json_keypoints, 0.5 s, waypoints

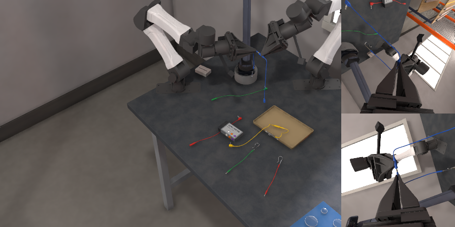R 168 10 275, -27 96 -6, -9 -9 -99, 4. L 190 50 277, 3 -86 -51, 43 -45 79, 6. Camera 1558 -123 1343, -70 -11 -70, -6 99 -9
{"right": {"points": [200.8, -104.8, 282.4, 169.4, 11.5, 287.0, 167.2, 9.4, 263.6]}, "left": {"points": [186.4, 153.0, 337.6, 196.0, 44.0, 286.7, 185.0, 55.5, 266.4]}}

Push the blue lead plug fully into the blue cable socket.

{"right": {"points": [202.3, -105.6, 281.9, 173.7, 11.3, 284.2, 171.8, 9.5, 264.3]}, "left": {"points": [188.0, 150.1, 336.6, 195.7, 42.3, 283.5, 187.1, 51.3, 267.8]}}
